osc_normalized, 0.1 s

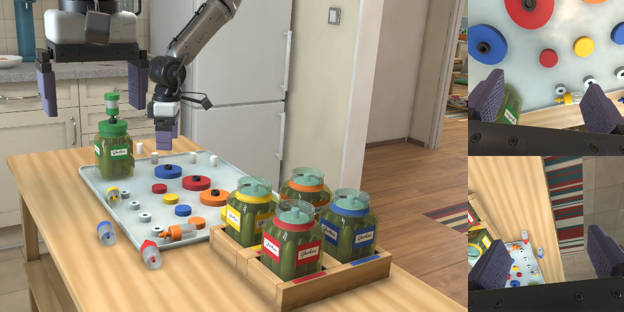R 518 10 1190, 0 0 -100, 0 -100 0, 94. L -47 331 947, 0 0 -100, 86 -50 0, 94. Base. Camera 1127 -144 1330, -82 47 -32, 49 87 4

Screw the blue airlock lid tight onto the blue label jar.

[0.000, 0.000, 0.000, 0.000, 0.000, 0.000, -1.00, -0.149, 0.059, -0.077, -0.001, -0.001, 0.007, -1.00, 0.000, 0.000, 0.000]
